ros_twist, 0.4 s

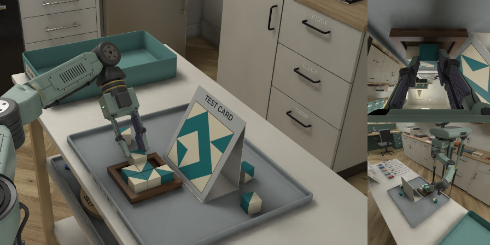R 630 378 72, 5 -70 -71, 100 7 0, 34. Base. Camera 224 -618 828, 41 74 -53, 89 -46 4

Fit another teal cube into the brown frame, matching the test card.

twist: {linear: {x: 0.000, y: -0.002, z: -0.028}, angular: {x: 0.00, y: 0.00, z: 0.00}}
gripper: {position: 0.000}
cmd_vel: {linear: {x: 0.000, y: 0.000}, angular: {z: 0.000}}
